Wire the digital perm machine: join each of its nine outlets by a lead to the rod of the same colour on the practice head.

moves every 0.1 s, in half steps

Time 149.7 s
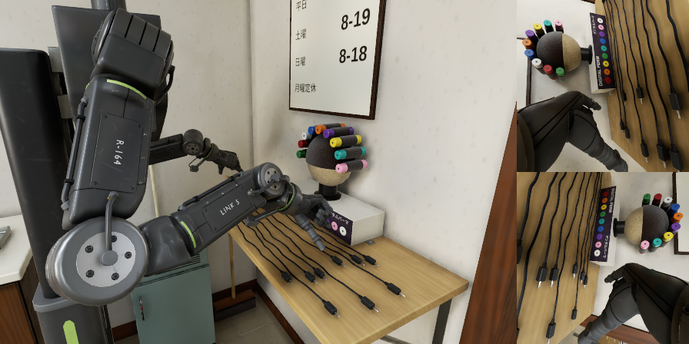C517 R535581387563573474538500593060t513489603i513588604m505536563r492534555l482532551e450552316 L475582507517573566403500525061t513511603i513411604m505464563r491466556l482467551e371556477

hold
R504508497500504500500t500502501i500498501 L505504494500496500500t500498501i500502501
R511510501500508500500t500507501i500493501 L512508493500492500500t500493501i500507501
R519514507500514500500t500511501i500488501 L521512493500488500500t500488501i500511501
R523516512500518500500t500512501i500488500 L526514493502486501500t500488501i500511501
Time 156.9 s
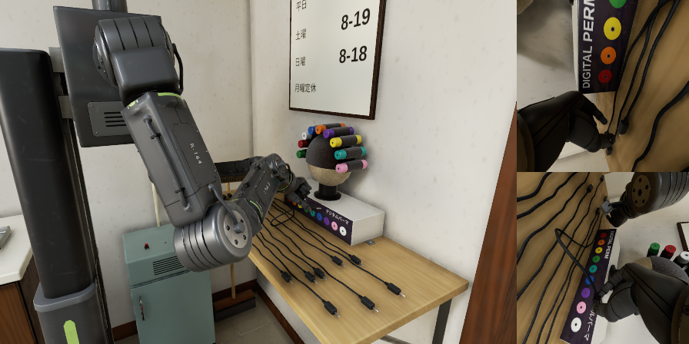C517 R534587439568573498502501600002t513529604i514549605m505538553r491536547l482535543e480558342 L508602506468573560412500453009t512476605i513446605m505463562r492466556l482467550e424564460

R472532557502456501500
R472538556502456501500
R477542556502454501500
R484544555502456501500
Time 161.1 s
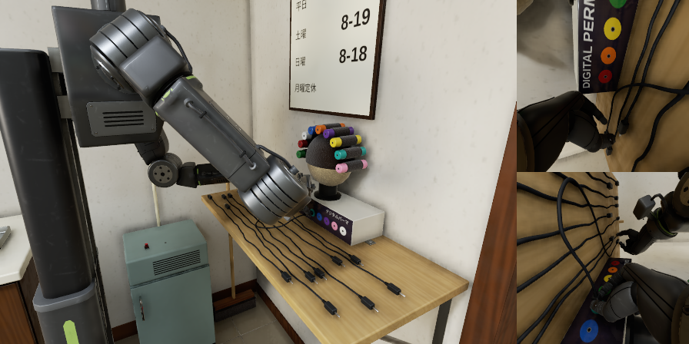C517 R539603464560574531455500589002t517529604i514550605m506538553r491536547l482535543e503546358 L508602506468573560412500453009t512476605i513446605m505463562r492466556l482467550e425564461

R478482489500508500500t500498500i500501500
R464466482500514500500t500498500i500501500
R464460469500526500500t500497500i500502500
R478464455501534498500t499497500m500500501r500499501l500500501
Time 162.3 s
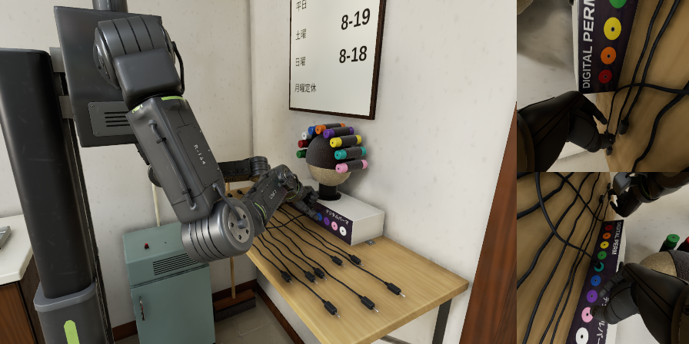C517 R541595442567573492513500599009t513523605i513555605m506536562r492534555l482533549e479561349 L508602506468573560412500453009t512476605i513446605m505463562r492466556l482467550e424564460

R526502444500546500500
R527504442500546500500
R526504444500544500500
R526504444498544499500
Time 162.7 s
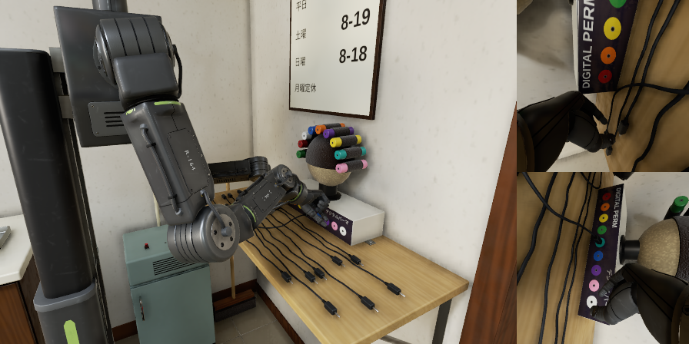C517 R546595432562574474539500592009t513523605i513555605m506536562r492534555l482533550e473563351 L508602506468573560412500453009t512476605i513446605m505463562r492466556l482467550e424564460

R526504444498544499500
R526504444500544500500e510500552
R527502442500544500500e524494546
R528502443501544498500e529494546
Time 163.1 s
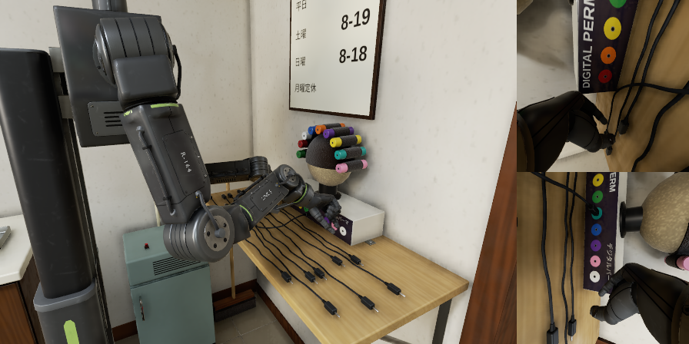C517 R551595422553574458562500579009t513523605i513555605m506536562r492534555l482533550e472564354 L508602506468573560412500453009t512476605i513446605m505463562r492466556l482467550e424564460

R528502443500544500500
R528504444500544500500
R528510452500544500500
R529518459498540499500
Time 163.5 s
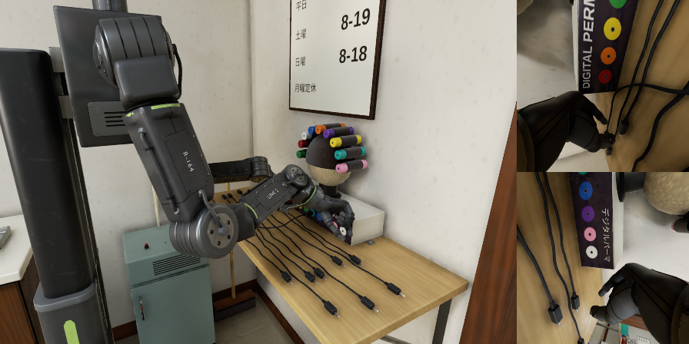C517 R556596412540574445581500559009t513523605i513555605m506536562r492534555l482533550e473564357 L508602506468573560412500453009t512476605i513446605m505463562r492466556l482467550e424564460

R529530477498532499500
R526536493500524500500
R515528501500514500500
hold
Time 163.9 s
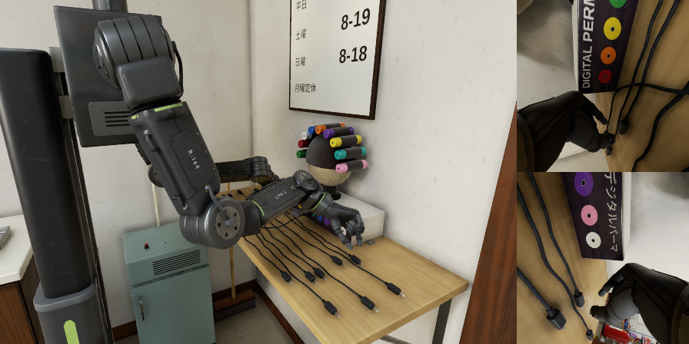C517 R560601410531573439589500545009t513523605i513555605m506536562r492534555l482533550e475563364 L508602506468573560412500453009t512476605i513446605m505463562r492466556l482467550e424564460

hold
R498502495
hold
R498504495
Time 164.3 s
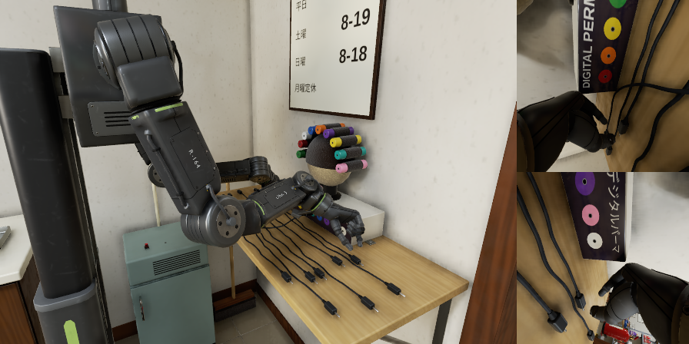C517 R560601410530573439590500545009t513523605i513555605m506536562r492534555l482533550e476563365 L508602506468573560412500453009t512476605i513446605m505463562r492466556l482467550e424564460

R496512494500504500500
R495522493500508500500
R495530493
R496532494502506501500
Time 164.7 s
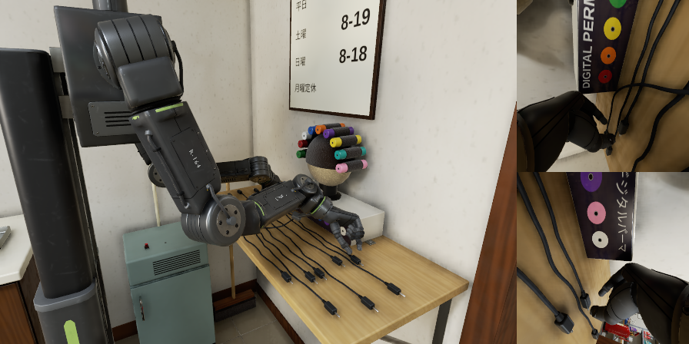C517 R560604410528573437591500542009t513523605i513555605m506536562r492534555l482533550e475563366 L508602506468573560412500453009t512476605i513446605m505463562r492466556l482467550e424564460

R496530494
R498526495
R498518495
hold
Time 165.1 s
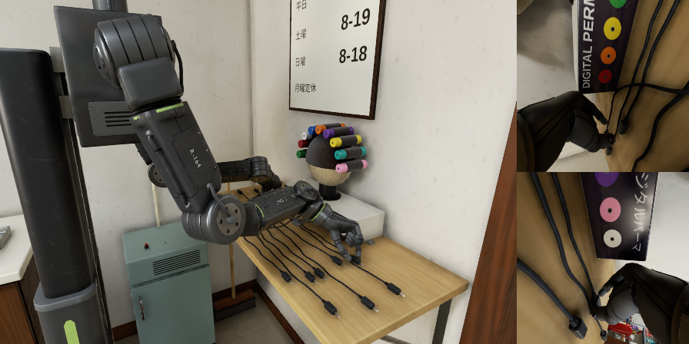C517 R560609410527573438591500540009t513523605i513555605m506536562r492534555l482533550e476563367 L508602506468573560412500453009t512476605i513446605m505463562r492466556l482467550e424564460

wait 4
R496502494
hold
hold
R498502495
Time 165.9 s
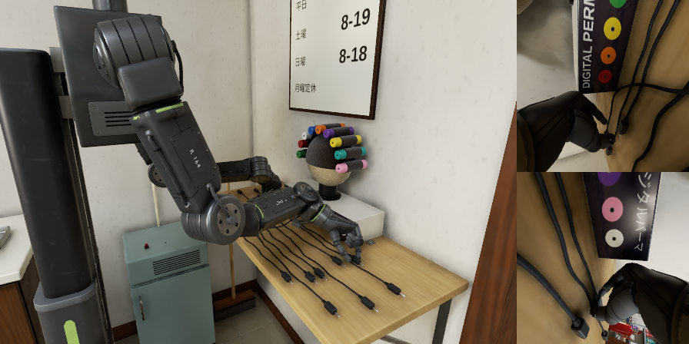C517 R560609410527573438591500541009t513523605i513555605m506536562r492534555l482533550e475563367 L508602506468573560412500453009t512476605i513446605m505463562r492466556l482467550e424564460

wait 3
R498502495t500505500i501495500
R498504495
Rt500505500i501495500
R497504496t500505500i500495500
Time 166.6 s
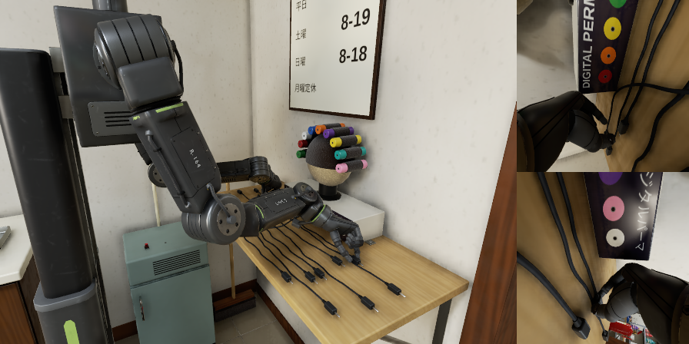C517 R560610410527573438591500541004t513527605i513551606m506536562r492534555l482533550e475563367 L508602506468573560412500453009t512476605i513446605m505463562r492466556l482467550e424564460

Rt500506500i499500500
Rt501505499i501495499
Rt502511497i502489497m500500498r500500498l500500499
Rt502514495i503485495m500500497l501500498
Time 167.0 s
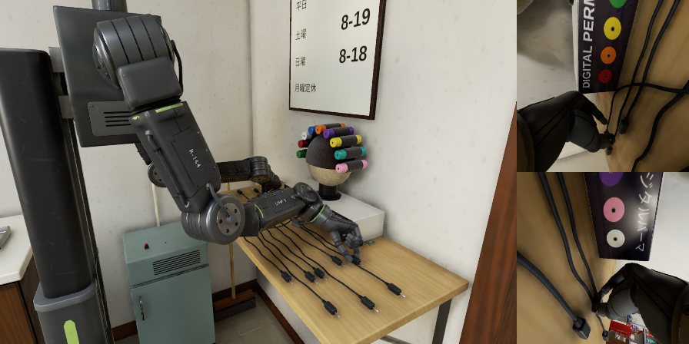C517 R560610410527573438591500541002t512528605i513550606m506536562r492534555l482533550e475563367 L508602506468573560412500453009t512476605i513446605m505463562r492466556l482467550e424564460

Rr500500497
R496500494m500500497l501500498
R493484492500498500500m500500497r500500498l500500498
R485462490500492500500r500500498l500500498
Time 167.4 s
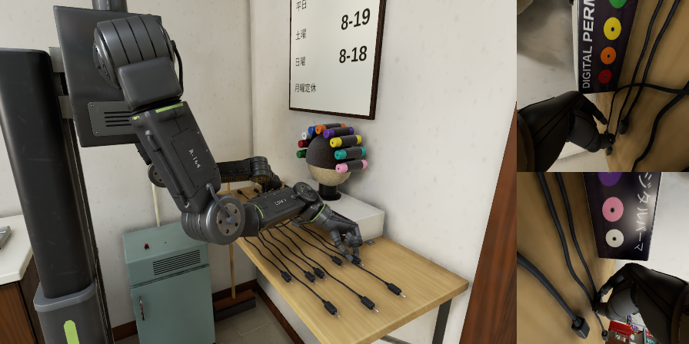C517 R559609410528573438591500541001t512529605i515549606m506537558r492534552l482533547e475563367 L508602506468573560412500453009t512476605i513446605m505463562r492466556l482467550e424564460

R476436490500484500500i501486495m500500497r500500498l500500498
R466422492500474500500
R462422499500466500500m500500497r500500498l500501498
R460430505500460500500
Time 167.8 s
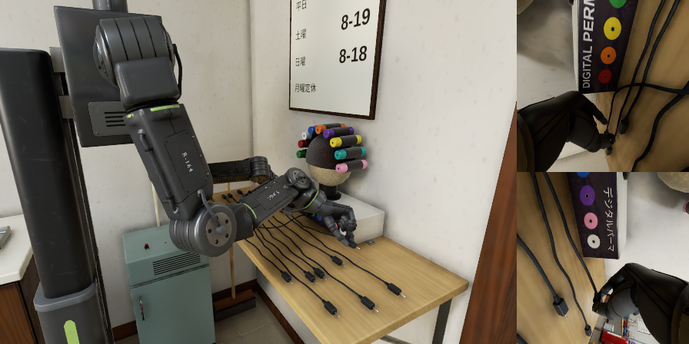C517 R555596409536573442585500553001t512529605i513549606m506537555r492533550l482533545e471564358 L508602506468573560412500453009t512476605i513446605m505463562r492466556l482467550e424564460

R460438509500456500500e512494472
R460446514500456500500m500501499r500501499l500501499
R461460521500456500500
R463474526500454500500
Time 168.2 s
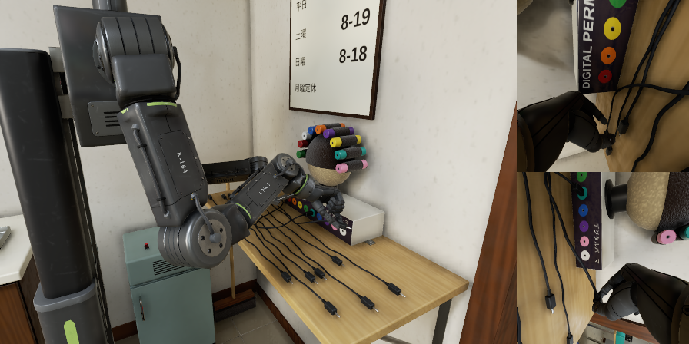C517 R548586413550573454567500574002t512529605i513549606m506537553r492534548l482535544e470563348 L508602506468573560412500453009t512476605i513446605m505463562r492466556l482467550e424564460

R465490534500454500500
R469500540500454500500r500501499l500500499
R470508543502454501500
R472510544502454501500
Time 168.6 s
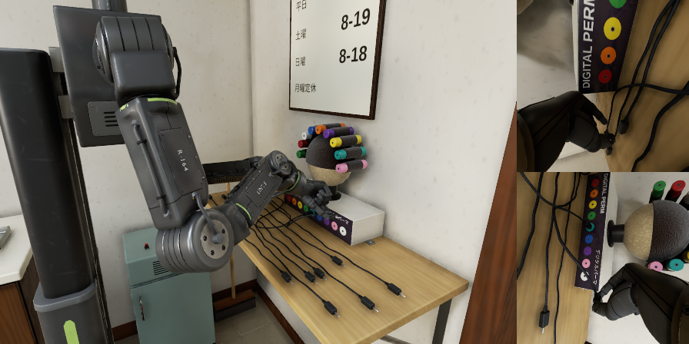C517 R543584421562573470544500590002t512529605i513549606m506538553r492535548l482535543e472561342 L508602506468573560412500453009t512476605i513446605m505463562r492466556l482467550e424564461

R470512543502456501500
R470510543500456500500
R472510544502454501500
R474514543502454501500
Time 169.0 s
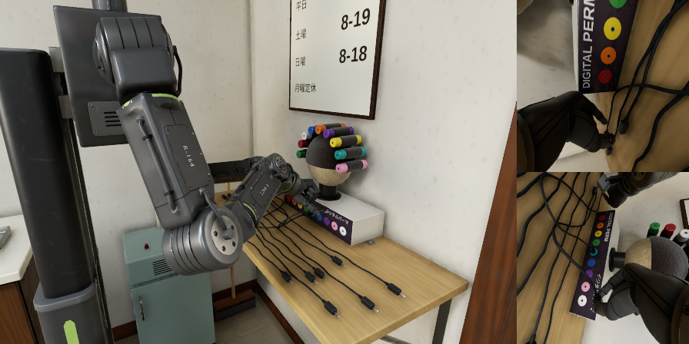C517 R538586431567573487518500598002t512529605i513549606m506538553r492535547l481535543e476559339 L508602506468573560412500453009t512476605i513446605m505463562r492466556l482467550e424564461

R476520544502454501500
R477528542500454500500
R479534543500454500500
R480540541501454503500
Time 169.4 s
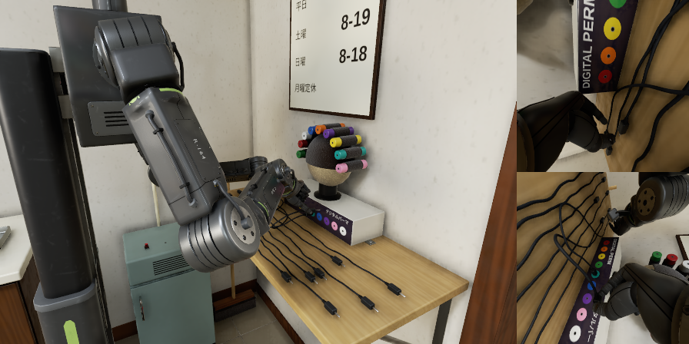C517 R534590440568573506490501599002t512529605i513549606m506538553r492535547l481535543e483556338 L508602506468573560412500453009t512476605i513446605m505463562r492466556l482467550e424564460

R484542541501454503500
R491546540502456501500
R508548538502462501500
R525550535502470501500
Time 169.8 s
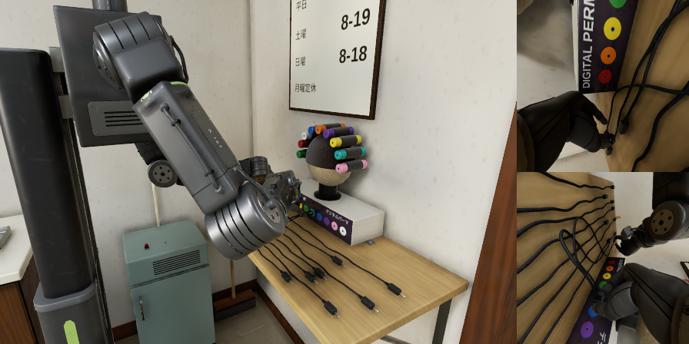C517 R532597448564573525464500593002t512529605i513549606m506538553r492535547l481535543e493551341 L508602506468573560412500453009t512476605i513446605m505463562r492466556l482467550e424564460

R535540524500480500500
R532530516500488500500
R520516505
hold
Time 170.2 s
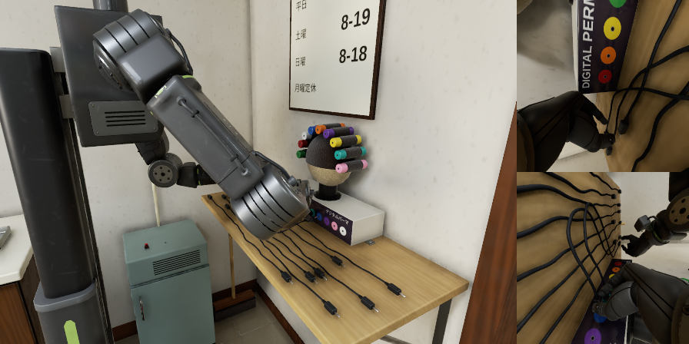C517 R538603453561573530455500589002t512529605i513549606m506538553r492535547l481535543e501546347 L508602506468573560412500453009t512476605i513446605m505463562r492466556l482467550e424564460

R497502496
hold
hold
hold
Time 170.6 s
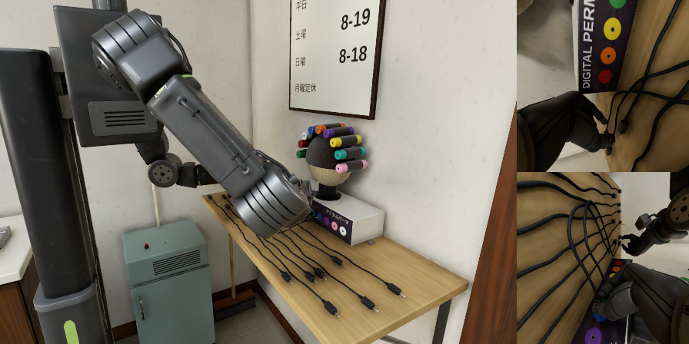C517 R538603453561573531455500589002t512529605i513549606m506538553r492535547l481535543e501546347 L508602506468573560412500453009t512476605i513446605m505463562r492466556l482467550e424564460

hold
hold
R495502497
R495502497
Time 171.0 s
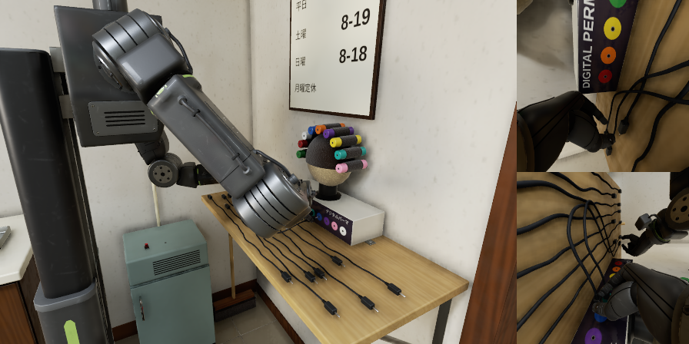C517 R538603453561573531455500589002t512529605i513549606m506538553r492535547l481535543e501546347 L508602506468573560412500453009t512476605i513446605m505463562r492466556l482467550e424564460

hold
hold
R500500496 L498510495502502501500
R504500497 L497520492502504501500
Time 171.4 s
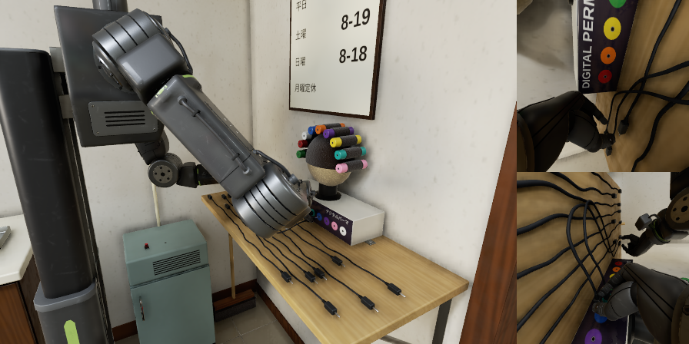C517 R538604453561573531455500589002t512529605i513549606m506538553r492535547l481535543e501546348 L508602506468573560412500453009t512476605i513446605m505463562r492466556l482467550e424564460

R505500498 L498528490
R506500501t501513496r499501499 L497530492500504500500
R506500501 L498528495
R506500501 L497524496
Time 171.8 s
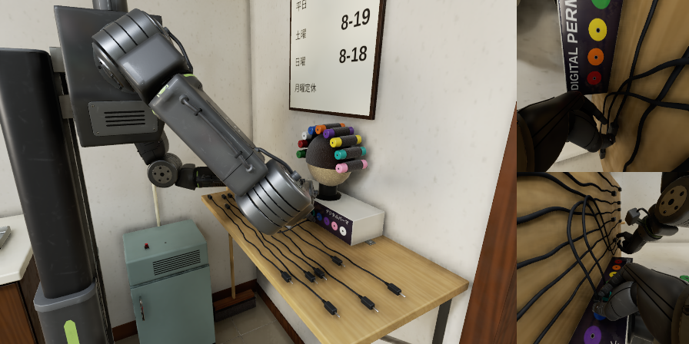C517 R540603454561573530455500589002t511529605i513549606m506538553r491536547l481535543e503545349 L508607506469573561411499455009t512476605i513446605m505463562r492466556l482467550e424564460

R504500500 L497516496
R504500502
hold
R503502499
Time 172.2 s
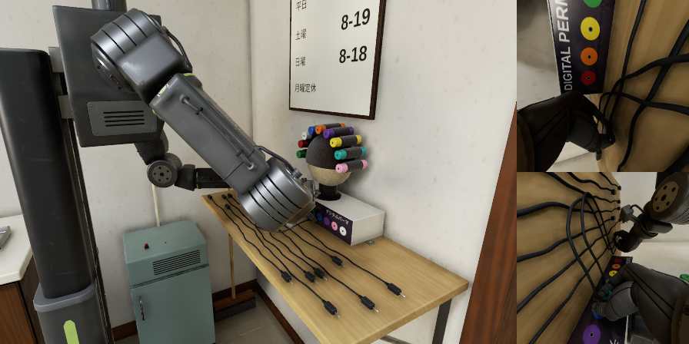C517 R540603454561573530455500589002t512529605i514549606m506538553r491536547l481535543e503545350 L507609505469573561411500455009t512476605i513446605m505463562r492466556l482467550e424564460

hold
hold
L500500496
hold
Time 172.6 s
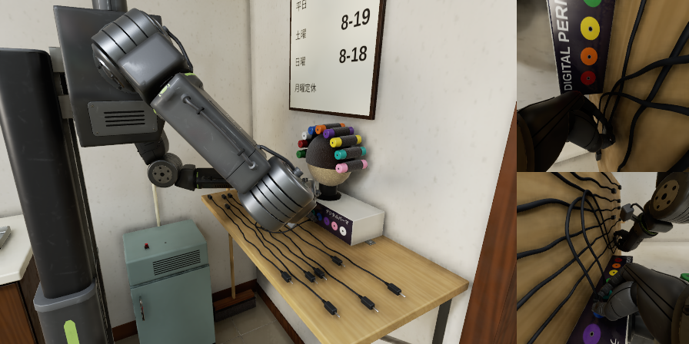C517 R541604455561573531455500589002t512529605i514549606m506538553r491536547l481535543e504544350 L508609506469573561411499455009t512476605i513446605m505463562r492466556l482467550e424564460

hold
L498500499
hold
hold
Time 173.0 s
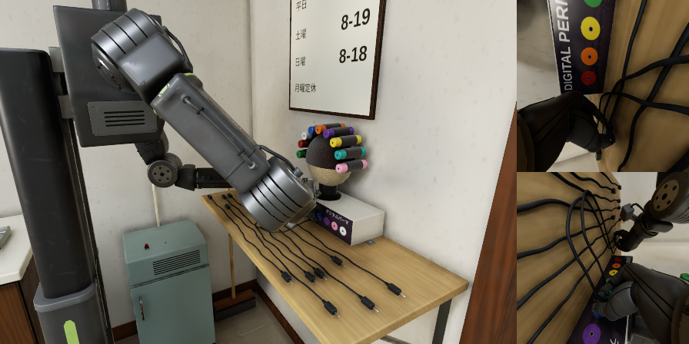C517 R541603455561573531455500589002t512529605i514549606m506538553r491536547l481535543e504544350 L508609506469573561411500455009t512476605i513446605m505463562r492466556l482467550e424564461

hold
R501500498t500517494i503483494r500500501
R504500500t502527488i505474487m500500501l501500501
R508500502t504534482i506467480 L499500497
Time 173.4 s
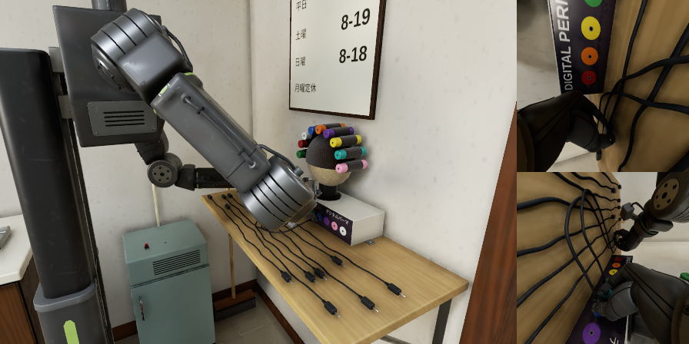C517 R541603455561573530455500589001t512529605i515548606m506538554r491536548l482535543e504544350 L508609506469573561411500455009t512476605i513446605m505463562r492466556l482467550e424564461

R508502502m499500500 L499500497
R512502504t504534482m500500499r500500499
R514502503l500500499
R516500504
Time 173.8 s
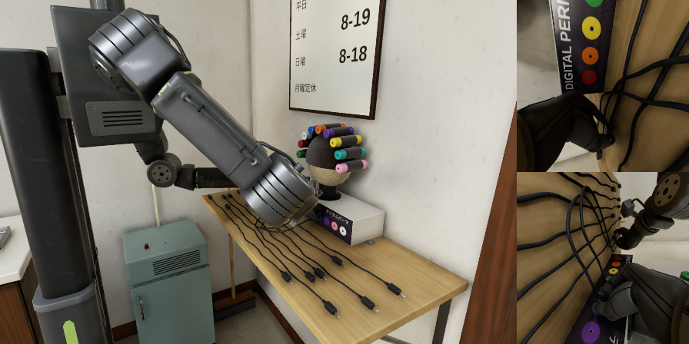C517 R542603455561573531455500589001t512530605i514548606m506538553r491536547l482535543e505543351 L507609506469573561411500455009t512476605i513446605m505463562r492466556l482467550e424564461

R516502504
hold
hold
hold
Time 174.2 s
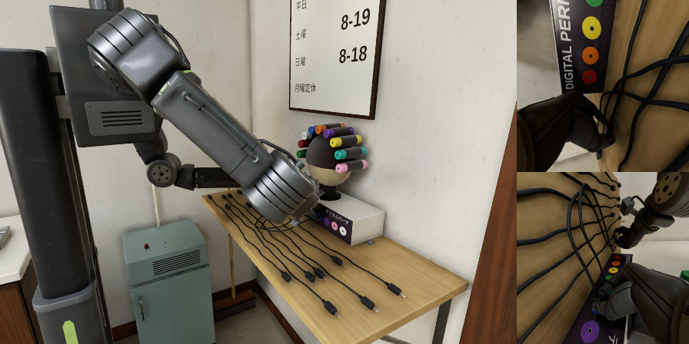C517 R543603455561573531455500589000t513530604i514549606m506538553r491536547l482535542e506542352 L507609506469573561411500455009t512476605i513445606m505463562r492466556l482467550e424564461

hold
hold
R504502497t502518493i503482492 L501504498t500494500i500506500
R497502496t499500500i500499500 L501506498
R496502496t500499500i501501500 Lt500494500i501506500
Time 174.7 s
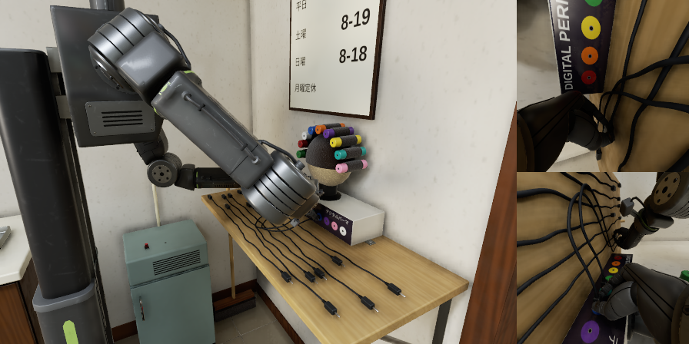C517 R543603455561573530455500589001t513530605i513550606m506538553r491536547l482535542e506543352 L508609506469573561411500455004t512473605i513449606m505464562r492466556l482467550e425564461

R489498495502502501500t500498500i501501500 Lt500498500i500504500
R475482488502508501500t500498500i500501500 Lt501494498i501506498m500500499r500500499l500500499
R461466480500514500500t500498500i500502500 L496500496t502489496i502510496m500500497r500500498l500500498
R462458468500526500500t500495499i499505499m500500502r500500502l500499502 Lt503486495i502511495r500500497l501500498
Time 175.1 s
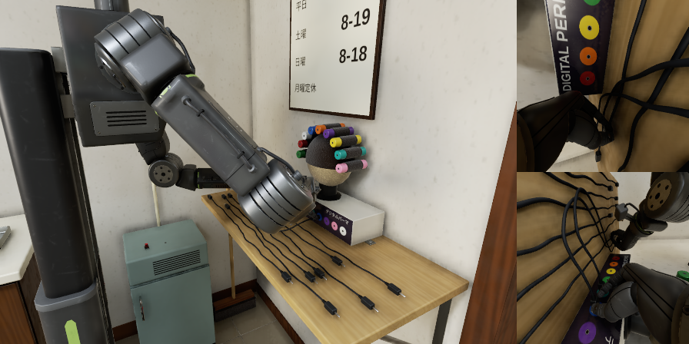C517 R540601454561574529458500591005t513527605i514552606m506538553r491536547l482535542e502546348 L508610506469573561411499455002t512472605i513451606m505463561r492466555l482467549e424564461

R472464457501536498500t500496500i499504499m500499506r500499503l500498504 Lm500500497l501499498
R489480450501544498500i499502499m500498506r500498506l500499503 Li502512496m500500497r500500498l501499498
R503492448501548498500t500499500l501499505 L499496497r500500498l501500498
R512500448500548500500m500499503r500500503 L498480495500504500500m500500497r500500498l500500498
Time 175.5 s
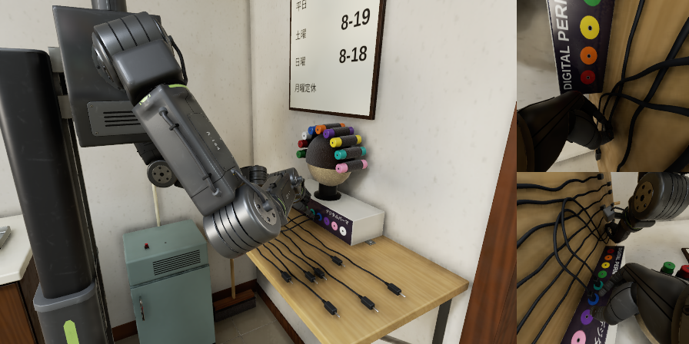C517 R537595447567573513481500598010t513523605i513555605m506536559r491534552l482533546e489554343 L507609506469573561411500455001t513471604i514450606m505463558r492466552l483467547e424564461

R515504447500548500500r500500503 L495460493500508500500
R512504448500546500500r500500502 L489438486502516501500m500500497r500500498l500500498
R511504447499546497500m499501501l500500501 L486422479502524501500
R510502449499546497500m499501501r500500501l500500501 L486420471502534501500
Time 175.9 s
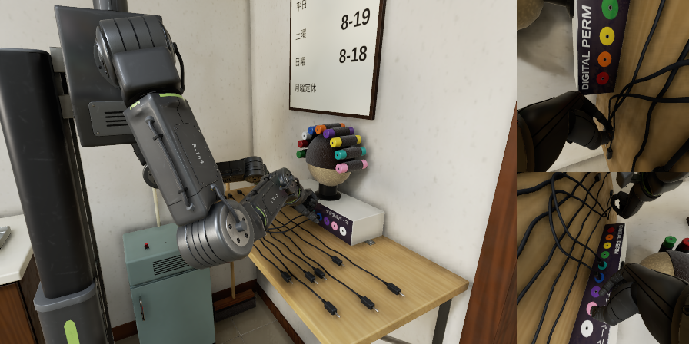C517 R540596438568574494508500600010t513523604i513555605m506535561r491534555l482533549e478559344 L507600504474573563407500463001t513471604i514450606m505463555r492467550l482467545e419565461

R512502448500548500500 L488428465500540500500m500499498r500499498l500499499
R512502448500548500500m500501501 L492438462500542500500
R514502449500548500500m500501501 L494446462502544501500e474496552
R511504450498546499500 L499460457502544501500
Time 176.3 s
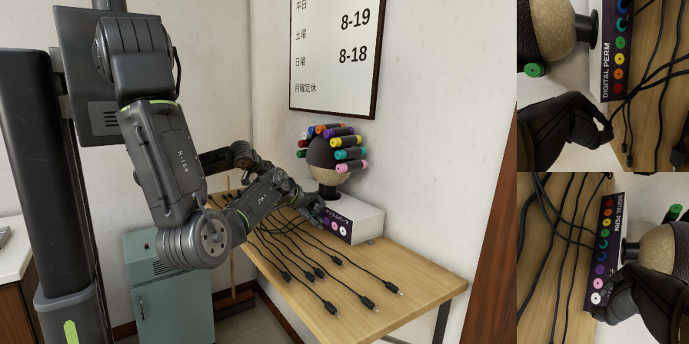C517 R542595428563574475536500593010t513523604i513555605m505536562r491534555l482533550e470563347 L506588499491573567401500487002t513471604i514450606m505462553r492466548l482466544e411566465

R511504450498546499500m500500501 L504474455502544501500
R511504450498546499500e495510560 L511488452500544500500t502489497r500499499l500499499
R514504449500546500500e513504551 L516500450500544500500
R514502449500546500500e520502550 L517506448500544500500
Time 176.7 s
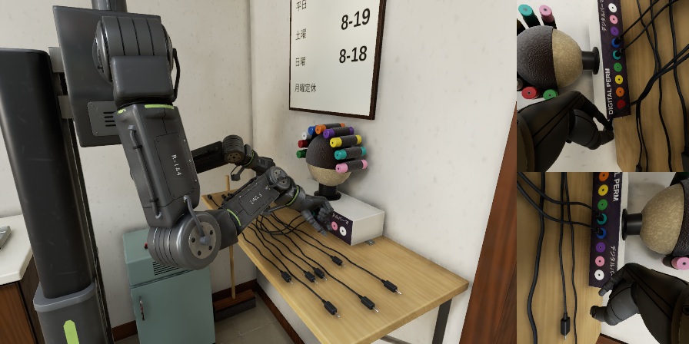C517 R544596419554573459561500579010t513523604i513555605m505536562r491534555l482533550e466565350 L508584491510573568401500514002t513471604i514451606m505462553r492465547l482465543e407566470

R516504450500546500500 L519510449500544500500
R515508452500546500500 L518510451500544500500
R511514459500542500500 L518510451500546500500
R508528470498534499500 L518512451500546500500
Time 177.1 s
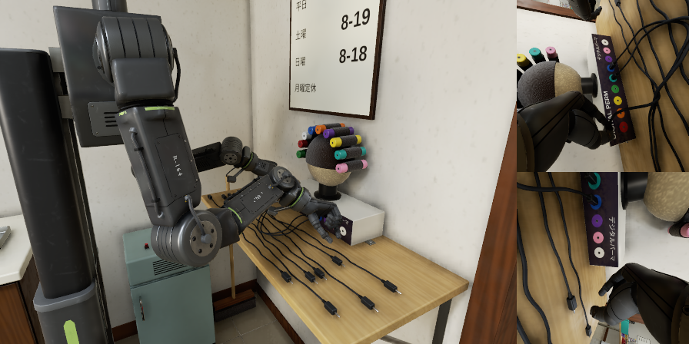C517 R547597411540574446580500560010t513523604i513555605m505536562r491534555l482533550e465565355 L512585483527573563408500540002t513472605i514451606m505462553r492465547l482465543e406564476

R504538484498526499500 L518514451500546500500
R500534491500516500500 L520520452500544500500
L520528454499544502500
L520536456499544502500
